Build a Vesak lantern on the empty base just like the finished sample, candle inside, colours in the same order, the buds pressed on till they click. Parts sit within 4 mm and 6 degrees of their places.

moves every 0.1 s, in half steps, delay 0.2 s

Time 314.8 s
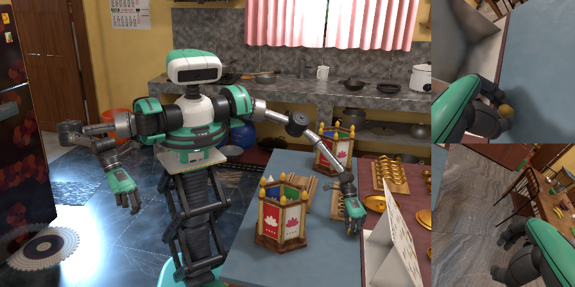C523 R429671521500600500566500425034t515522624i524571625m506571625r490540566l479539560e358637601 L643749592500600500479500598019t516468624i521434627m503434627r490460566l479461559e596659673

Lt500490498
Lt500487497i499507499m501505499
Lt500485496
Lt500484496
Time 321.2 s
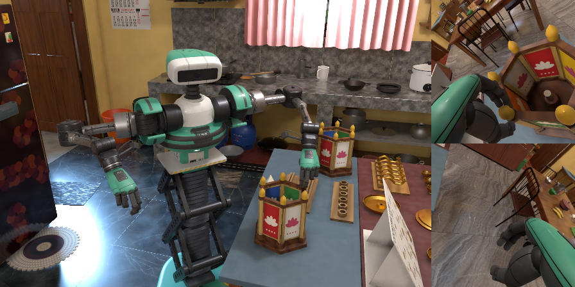C523 R429671521500600500566500425034t515522624i524571625m506571625r490540566l479539560e358637601 L590692598499600501515499599031t515476625i523430625m506430626r490460566l479461559e593635704

L497454508502506500500
L492468511500512498500
L488486514498518498500
L490496515500516500500
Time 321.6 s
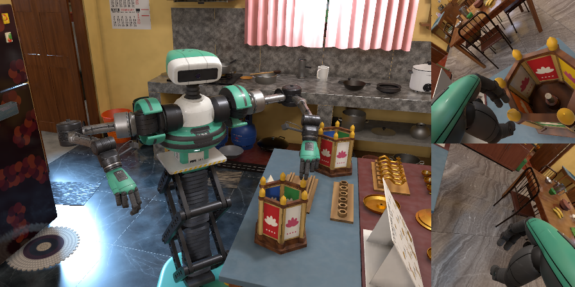C523 R429671521500600500566500425034t515522624i524571625m506571625r490540566l479539560e358637601 L589683600500600502519498598031t515476625i523430625m506430626r490460566l479461559e593633705

L492498513500512500500
hold
hold
hold
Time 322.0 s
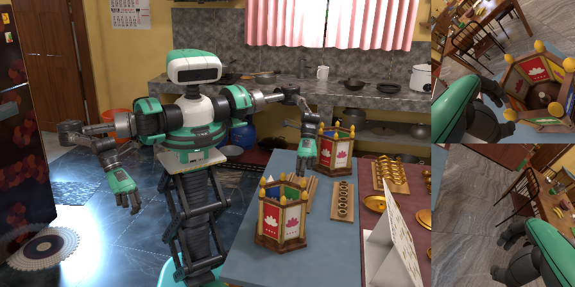C523 R429671521500600500566500425034t515522624i524571625m506571625r490540566l479539560e358637601 L588683602500600501528499596031t515476625i523430625m506430626r490460566l479461559e592633707

Lt501500500
Lt515493500i501490501m500495501r500500502
Lt540475492i503465497m501474504r499500517l500501504
L500500500t550456477i503440482m500442495r496474548l496493528
Lt535442461i502443474m498430479r491422546l488460544
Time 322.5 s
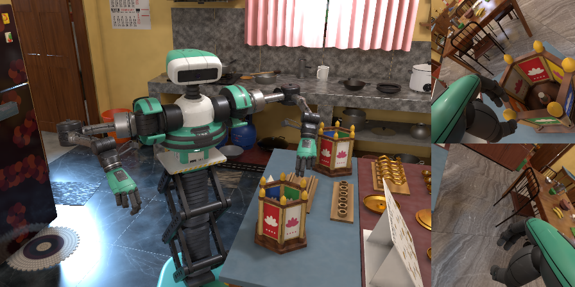C523 R429671521500600500566500425034t515522624i524571625m506571625r490540566l479539560e358637601 L588683602500600501528499596035t533469625i525417626m506421628r490461571l479461560e592633707

Lt502441455i500464476m498452479r493402515l479423524
Li500485487r496424484l482428499
Lt490484487i500497497m499491492r501476488l494461487
Lt497499501i500517512m500503503r501497497l500487490
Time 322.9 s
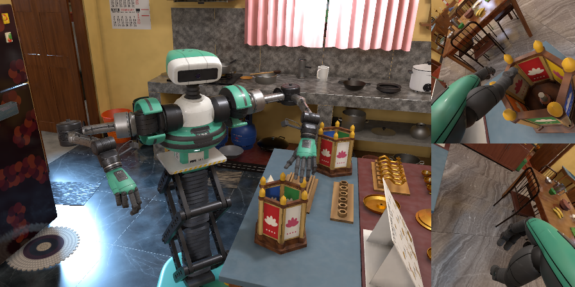C523 R429671521500600500566500425034t515522624i524571625m506572625r490540566l479539560e358637601 L588683602500600501528499596030t563401576i526359600m505354609r482366608l460393598e592633707

Lt501512512i497568518m500550520r502528515l502503503
Lt494522521i494594486m501599499r505577507l508542514
Lt481531522i495575453m501595457r507595467l516577493
Lt478523515i497533452m499555441r505567442l516570461
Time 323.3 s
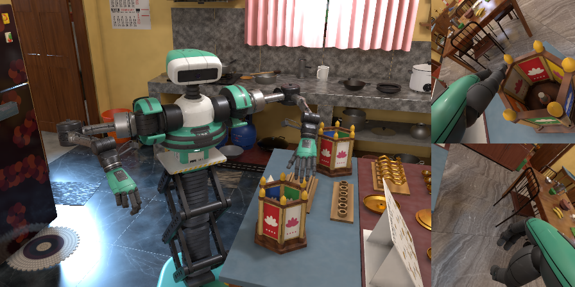C523 R429671521500600500566500425034t515522624i524571625m506571625r490540566l479539560e358637601 L588683602500600501528499596000t558408587i524426616m506406627r485397620l462394599e592633707

Lt483516507l516534454
Lt491505502m500501488l505504472
Lt498504501i500499495m500500494l500500493
L500502500t499502500m500499495r500500498l500500498
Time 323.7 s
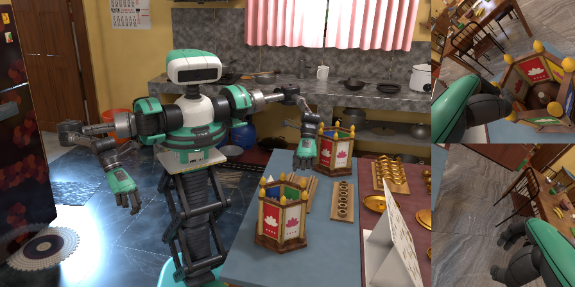C523 R429671521500600500566500425034t515522624i524571625m506571625r490540566l479539560e358637601 L588683602500600501528499596000t535432602i521459568m505461569r490464563l478463559e592633707

L500516500i500500498r500499497l500500497
L500534502i500500499r500500498
L498546502r500499498
L498550502
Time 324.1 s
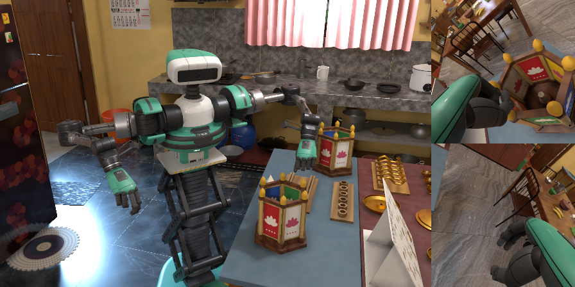C523 R429671521500600500566500425034t515522624i524571625m506571625r490540566l479539560e358637601 L588687602500600501528499596000t535435602i521458564m505460564r490463560l478463555e592633707

L500544502498500500500
L500534502
L500524502
L500520500
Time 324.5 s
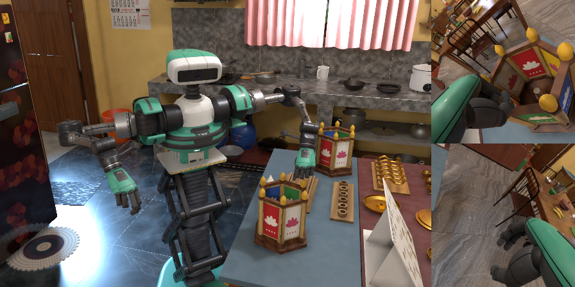C523 R429671521500600500566500425034t515522624i524571625m506572625r490540566l479539560e358637601 L588696602500600501528499596000t535435602i521458564m505460564r490462559l478463555e592634707

L500518500
L500524502m501500501
L500530502
L502534502
